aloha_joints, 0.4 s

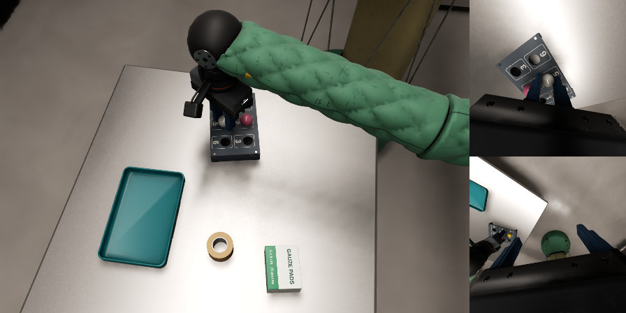R joints 94 26 -69 91 -87 112 -114, 804 -37 304, 0 0 -100, 0 -100 0, 110. L joints 74 51 -72 110 81 -98 70, 739 244 40, 0 0 -100, 22 -98 0, 23. Torso joints 594. Camera 953 626 672, -25 -42 -87, -82 57 -3
[1.286, 0.882, -1.259, 1.920, 1.420, -1.713, 1.217, 0.21, 1.635, 0.449, -1.207, 1.580, -1.514, 1.958, -1.989, 1.00, 0.594]

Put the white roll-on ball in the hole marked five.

[1.286, 0.883, -1.259, 1.920, 1.421, -1.713, 1.217, 0.37, 1.635, 0.449, -1.207, 1.581, -1.514, 1.958, -1.989, 1.00, 0.594]
